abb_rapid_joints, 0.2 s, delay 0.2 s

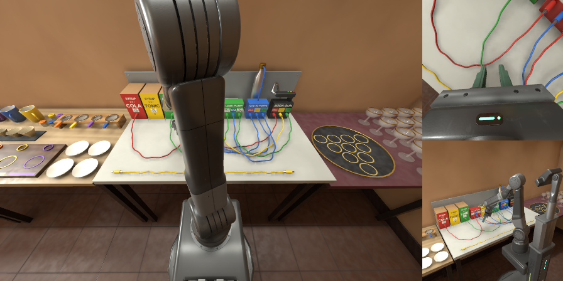R joints -25 16 107 16 35 -35, 452 152 108, 28 31 -91, 74 -67 1, 27. Torso joints 397. Base. Head 0 46. Camera -89 0 600, 70 0 -72, 0 -100 0
MoveAbsJ [-24.8,15.6,107.4,16.4,34.9,-35.0], vmax, fine, tool0;
g_MoveTo 27.2;
Set_torso [397.3];
Set_base [0.0,0.0,0.0];
Set_head [-0.1,45.8];

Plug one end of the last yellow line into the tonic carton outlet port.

MoveAbsJ [-39.3,15.6,109.0,17.6,33.1,-35.1], vmax, fine, tool0;
Set_base [0.1,0.0,0.0];
